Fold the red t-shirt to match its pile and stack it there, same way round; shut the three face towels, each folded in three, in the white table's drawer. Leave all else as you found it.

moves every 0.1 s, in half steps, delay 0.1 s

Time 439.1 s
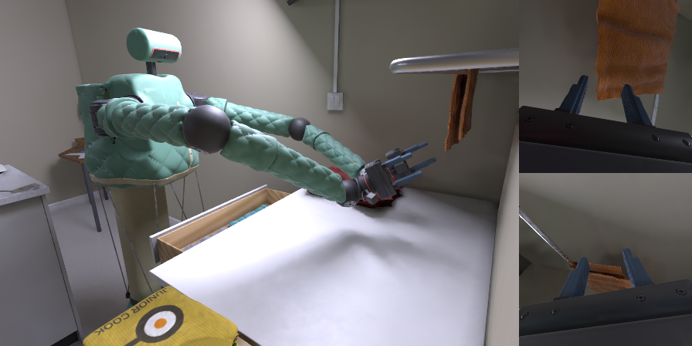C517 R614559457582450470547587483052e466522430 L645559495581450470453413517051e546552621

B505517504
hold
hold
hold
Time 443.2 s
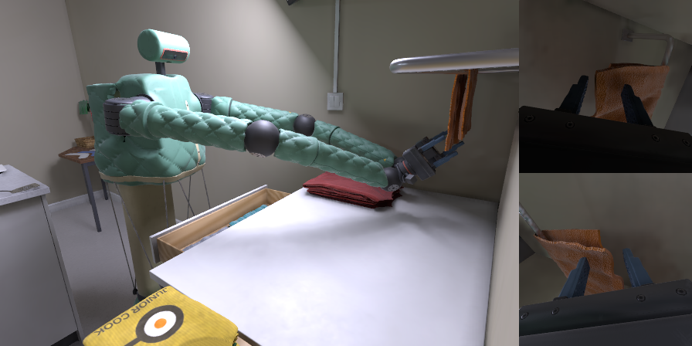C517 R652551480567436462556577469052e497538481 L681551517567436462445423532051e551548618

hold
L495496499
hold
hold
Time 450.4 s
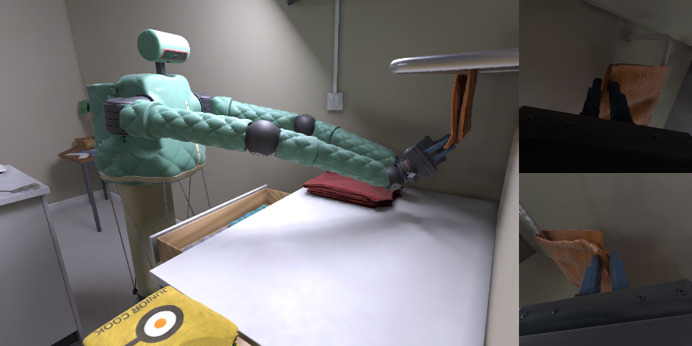C517 R652550480567436462556577468015e497538482 L682550516567436462444423532014e551548617

hold
hold
R496496500500500500494 L496496500500500500493
R496496500500500500494 L496496500500500500486
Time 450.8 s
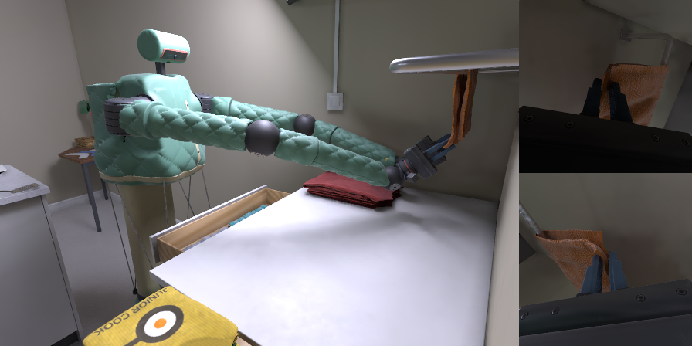C517 R652550480567436462556577468012e497538481 L682550516567436462444423531014e551548617

hold
hold
hold
hold
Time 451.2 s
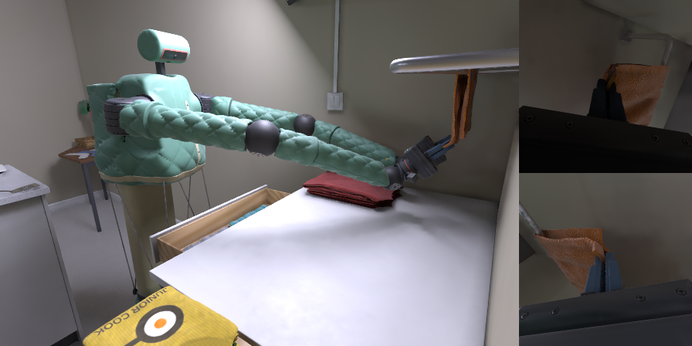C517 R652550480567436462555577468004e497538481 L682550516567436462444423531003e551548617

hold
hold
hold
hold
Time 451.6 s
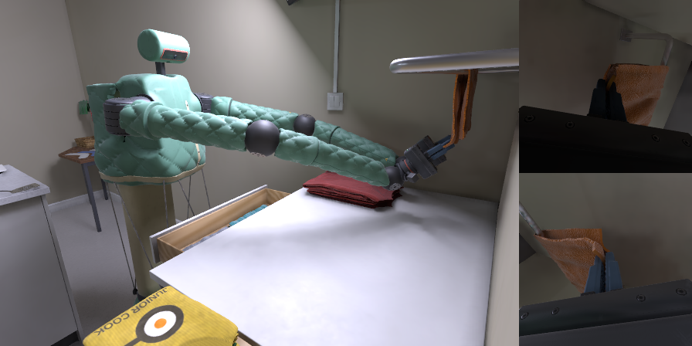C517 R652550480567436462555577468004e497538481 L682550516567436462444423531003e551548617

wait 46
B499498501
B496490504
B492477507
B489464511
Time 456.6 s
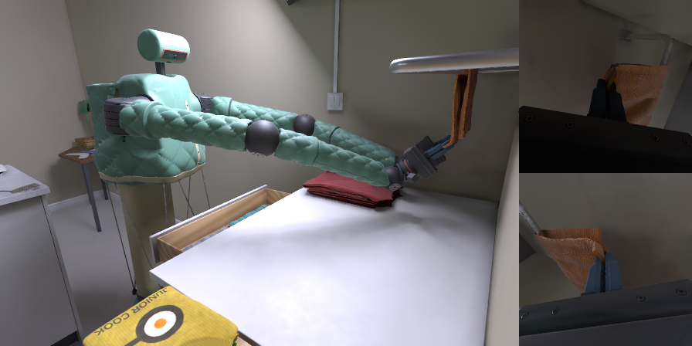C517 R652550480567436462555577468004e496538481 L682550517567436463444423531003e550548617

B486454514
B483445517
B480440517
L495500503 B479438517
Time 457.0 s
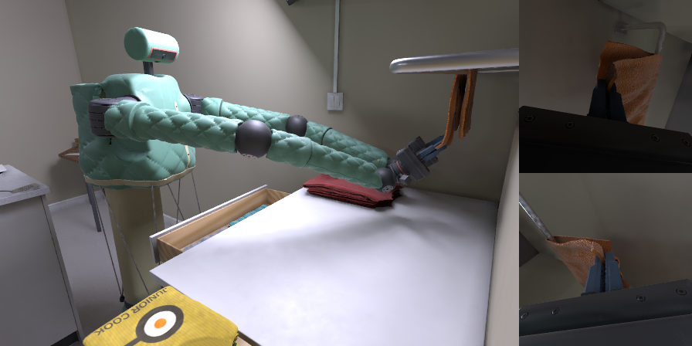C517 R642550476568436464557577471004e487536468 L671549513568436465443423529003e536547611

B480441517
B481445516
B483453513
B487462510
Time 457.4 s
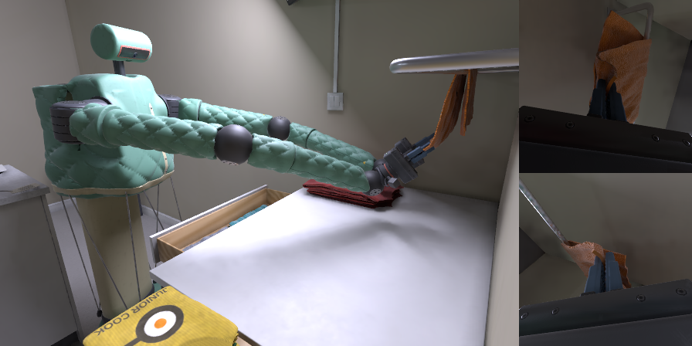C517 R630550470570436468558577474004e476539458 L656550509570436469441423526003e517548597

B491473507
B495486504
L498498504
hold
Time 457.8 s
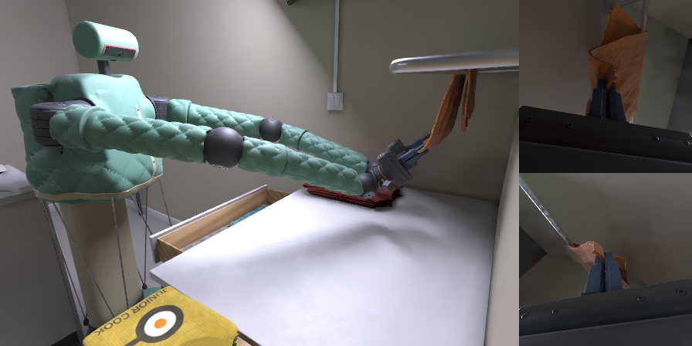C517 R624550466571436470559577475004e470539451 L649550506571436470441423525003e508548591

hold
hold
hold
hold
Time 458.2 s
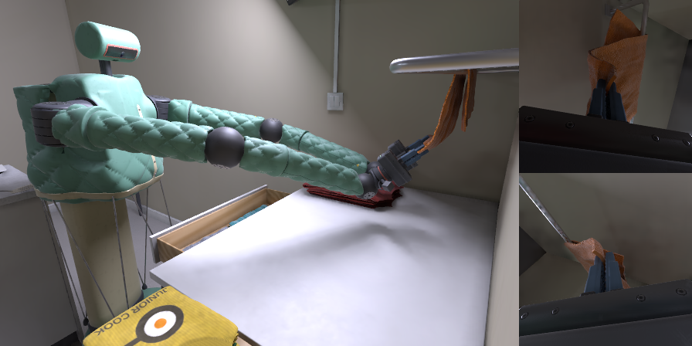C517 R625550467571436470559577475004e470538450 L650550507571436470441423525003e508548592

hold
hold
hold
hold
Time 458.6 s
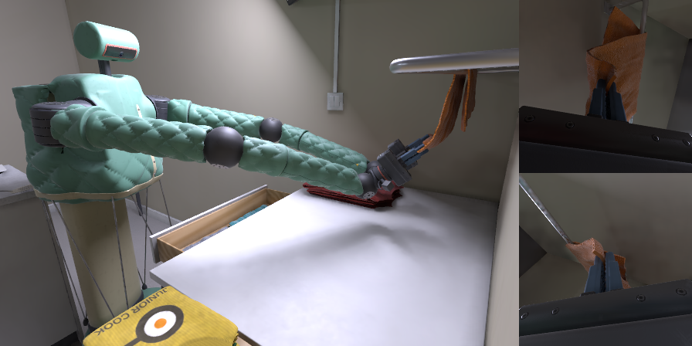C517 R624550467571436470559577475004e470538451 L650550507571436470441423525003e508548592

hold
L493494500
hold
hold
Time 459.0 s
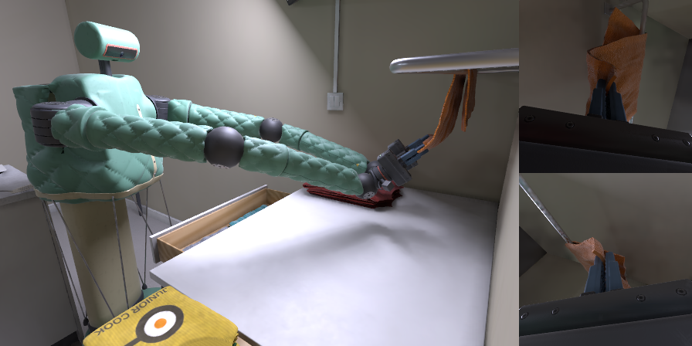C517 R625550467571436470559577475004e470538451 L650550507571436470441423525003e508548592

hold
R481490504502502503500 L489490502502500503500
R467482511504502507500 L480482505504502507500
R451468516506504510500 L467468511506504510500
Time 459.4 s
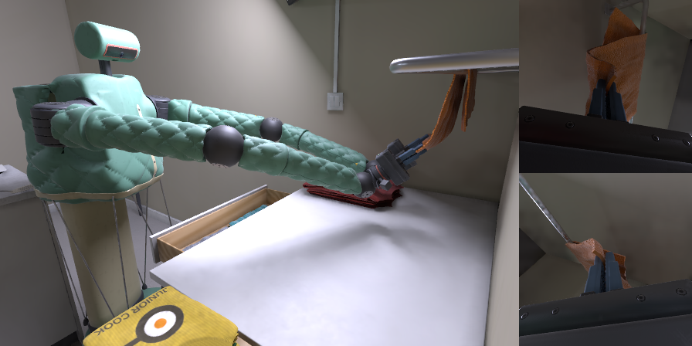C517 R623549468572438469557578475004e470537449 L649549507572437470442422524003e508547594

R438460521506506513500 L456462512508506514500
R432456523507506515500e487462452 L453458515508508516500
R434456521508506516500e487462459 L450458514508508516500
R438454521509506515500e487464466 L449456512509508515500
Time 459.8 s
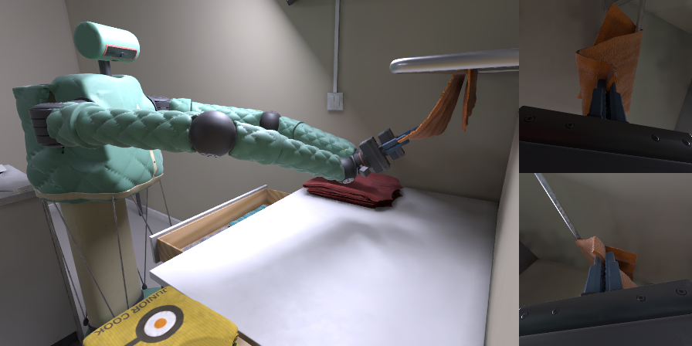C517 R610542472576447463548585477004e466526433 L640542510576446464452416523003e508542613

R438452517509506515500 L446454514510506517500
R439452518509504515500 L441452515510506517500e491464562
R439446516509504515500 L439446516509506515500e489458558
R439446516509506515500 L437444515509506515500e486458555
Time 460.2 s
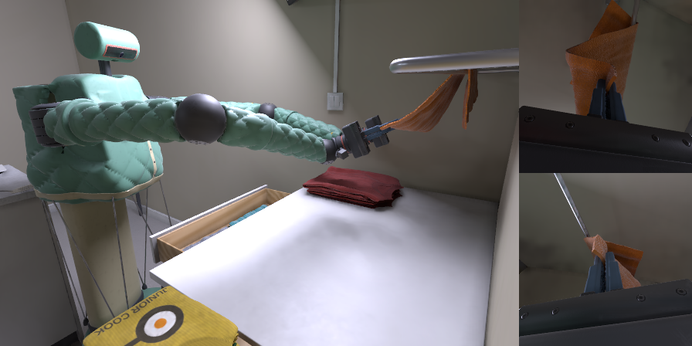C517 R598533476581459458537591481004e461515422 L629533513581459458463409519003e505533631

R438444514509506515500 L437444515510506517500e486456550
R440446513510506517500 L436444513510506517500e487450548
R441444510509504515500e500488496 L437446512510506517500e484446540
R441442510509504515500e489470486 L438442509509506515500e482442536
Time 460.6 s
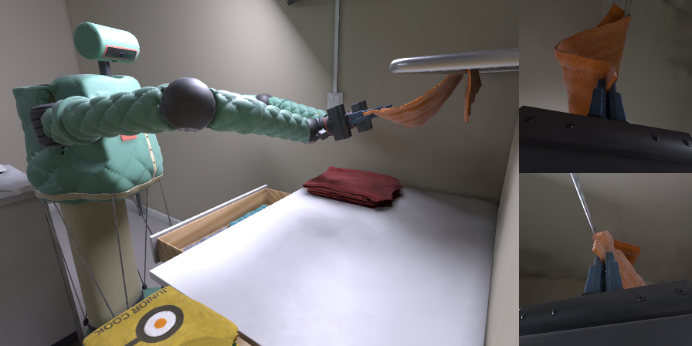C517 R586522479583472452524596486004e457507415 L616522516583472452475404514003e500521646

R440448508509504515500e488468488 L441446507511506514500e484442528
R440438506510506513500e488464488 L441438507510504513500e482436525
R439444507510506513500 L438442505511504514500e481436523
R441440503508504514500 L439442504509504515500e479430520
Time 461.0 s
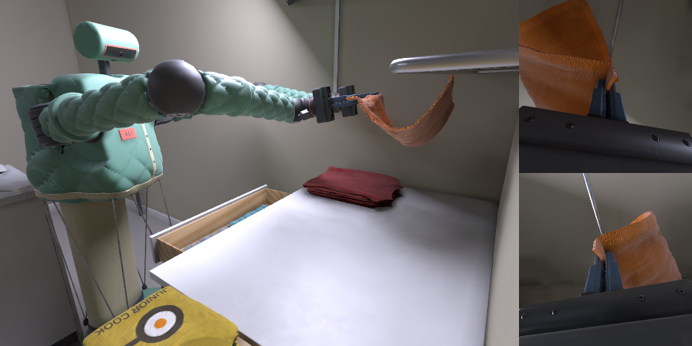C517 R572509481584485447513599492004e452496409 L603510519584485448487401507003e494503657

R438442502509504515500 L438442502509506515500e479430515
R437444503510504513500 L438442502508504514500e476428514
R435446504510506513500 L435444504510504513500e474428511
R433450505510506513500 L433448505510504513500e471428513
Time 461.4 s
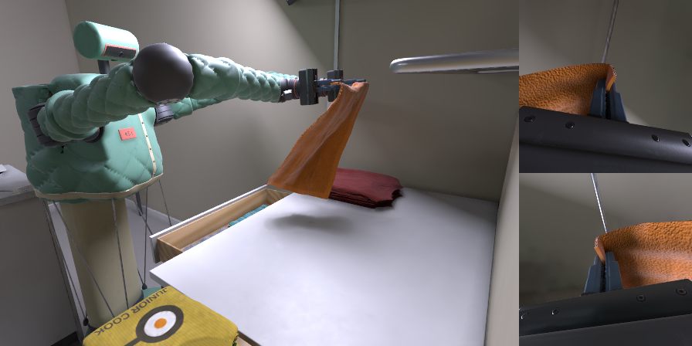C517 R561500482583496445504600498004e449491406 L592500519583495445496400503003e489491661

R431452506510506513500 L430452505511506514500
R430454505507504512500 L430454505510504513500
R428456504509504511500 L429456506510504513500
R425458503509504511500e490484495 L425458503508504514500e463436508
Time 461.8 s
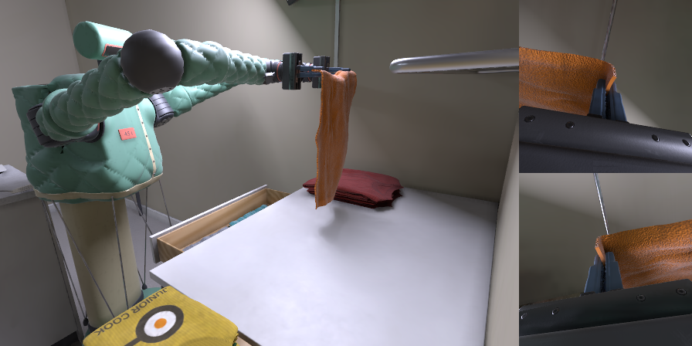C517 R547490483581507442494600504004e445486403 L578491521581506442505400496003e481476666

R423462504509506511500e491482496 L422460503507504512500e462434507
R422466503509506511500e491488494 L421466501509504511500
R421472501510506513500e490490492 L421472501512504512500
R421478496510506513500e478466490 L422478498511506514500e467450499
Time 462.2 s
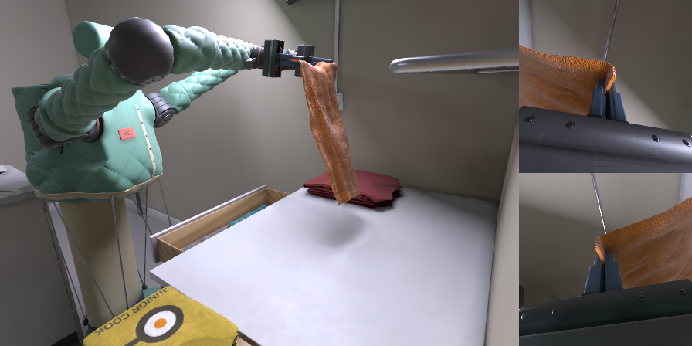C517 R531483484578517440486598511004e441481400 L562483521579516440513401490003e471462670

R421480494510506513500e465440493 L422480495511506514500e478472502
R433482494509504511500e464436494 L433484494510504513500e487482498
R450490495507502508500e470452497 L450488495507502508500e491482494
R472494496505502504500e486474499 L473494493505502504500e498486489
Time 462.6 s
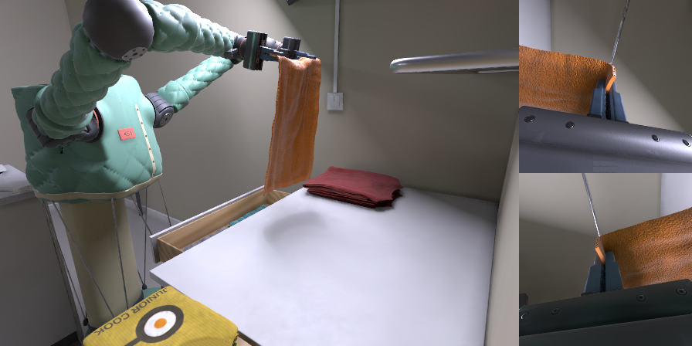C517 R517480483575527439479596517004e434470398 L547480520575528440522404483003e463454672

Le505496490
hold
L499498498
hold
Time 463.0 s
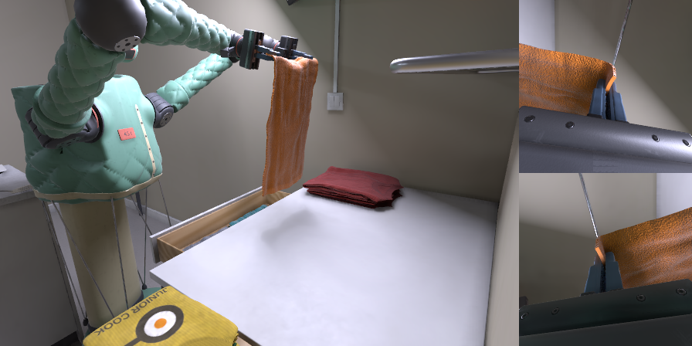C517 R515480483574529439477596519004e432466398 L546480520574529439523404481003e462452672

R493496500500500500500
R492496498 L492494498
R492496495 L491494496
R494496494 L492494495
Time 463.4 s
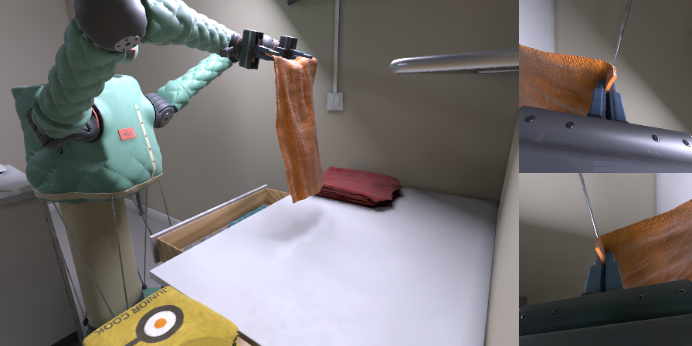C517 R514480483574529439477596519004e432465397 L545480520574529439522404481003e462452672

hold
hold
hold
hold
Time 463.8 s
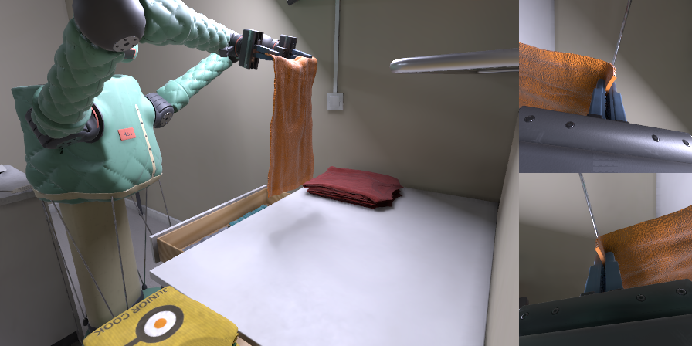C517 R514480482574529439477596519004e431466397 L545480520574529439522404481003e462452672

hold
hold
hold
hold
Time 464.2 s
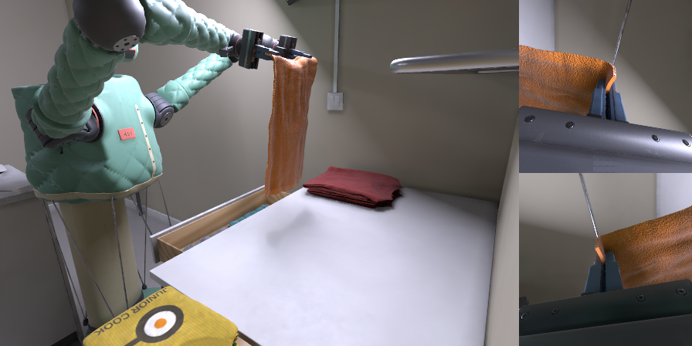C517 R514480482574529439477596519004e431466397 L545479520574529439522404481003e462452672

hold
hold
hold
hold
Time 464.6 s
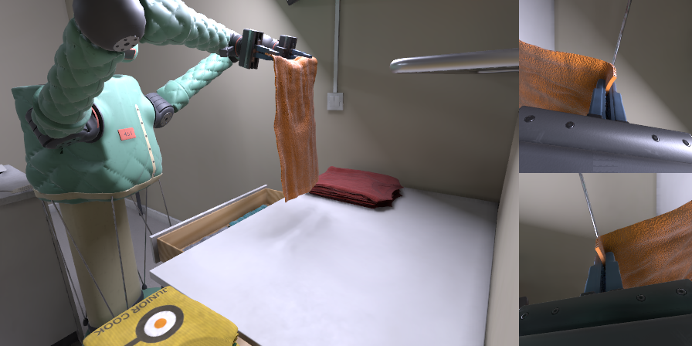C517 R514480482574529439477596519004e431466397 L545480520574529439522404481003e462452672

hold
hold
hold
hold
